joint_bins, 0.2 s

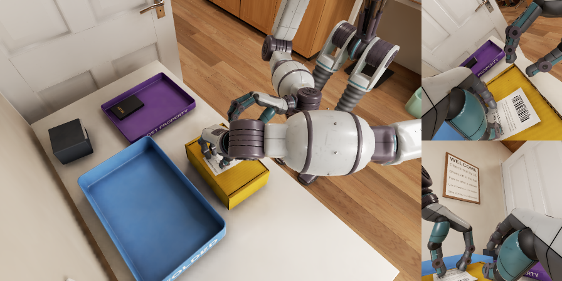R joints 29 7 -52 108 -80 -83 107, 642 24 133, 90 -10 -43, 26 -65 71, 27, tips 21 35 153, 30 82 155, 6 82 154. L joints 85 35 -72 81 98 -64 -58, 764 61 106, 9 -1 -100, 5 100 -1, 30, tips 22 -34 153, 30 -84 155, 6 -83 154. Torso joints 509. Base. Camera 1051 424 834, -35 -47 -81, -77 63 -4

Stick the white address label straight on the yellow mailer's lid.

123 147 134 152 146 137 111 58 128 128 128 128 128 128 128 128 128 128 128 128 127 128 128 128 68 128 128 128 128 129 128 128 128 128 128 128 128 128
